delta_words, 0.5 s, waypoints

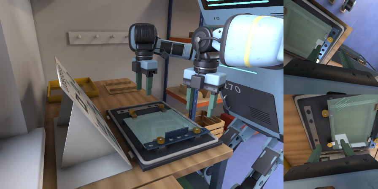R 10 231 677, 0 100 0, 52 0 -85, 62. L 183 236 508, -1 100 -1, 69 0 -73, 61. Base. Camera 372, 0 35 94, 100 -1 0

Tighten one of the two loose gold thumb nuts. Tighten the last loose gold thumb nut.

R right 46 up 29 away 10 ccw 61 tipright 1 open 18 L left 9 up 33 near 17 ccw 52 open 19 B500500500
